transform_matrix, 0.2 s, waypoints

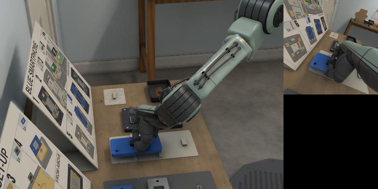R 541 443 26, 33 10 -94, 30 -96 0, 4, tips 22 38 128, 24 70 131, 8 53 79, -13 49 71. Base. Camera 336 1304 756, 18 -82 -54, -98 -20 -2
matrix: 0.898 0.295 0.326 0.541 0.277 -0.955 0.101 0.443 0.341 -0.001 -0.940 0.026; gripper: 0.004; thumb: 0.022 0.038 0.128; index: 0.024 0.070 0.131; middle: 0.008 0.053 0.079; ring: -0.013 0.049 0.071
base: 0.000 0.000 0.000

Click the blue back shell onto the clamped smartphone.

matrix: 0.898 0.295 0.327 0.541 0.277 -0.956 0.101 0.443 0.343 0.000 -0.939 0.032; gripper: 0.000; thumb: 0.023 0.044 0.126; index: 0.025 0.063 0.128; middle: 0.008 0.053 0.076; ring: -0.013 0.050 0.069
